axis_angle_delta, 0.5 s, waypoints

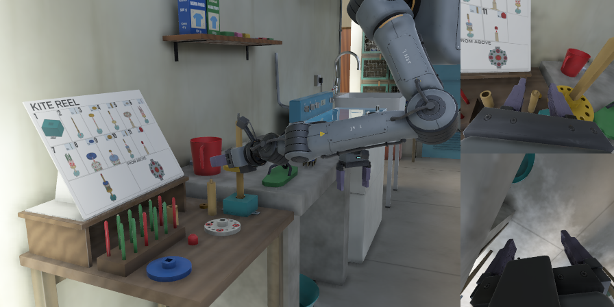R 389 51 704, 0 0 -100, 0 -100 0, 94. L 245 586 879, 87 42 -27, 44 -90 1, 46. Base. Camera -897 925 1147, 93 -30 -21, -31 -95 -3

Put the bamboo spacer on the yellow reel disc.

right position: 0.0 0.0 0.0
left position: -1.6 14.5 -5.5; rotation: -0.06 0.11 0.99 18.8; gripper: 4.9
base: 0.0 0.0 0.0
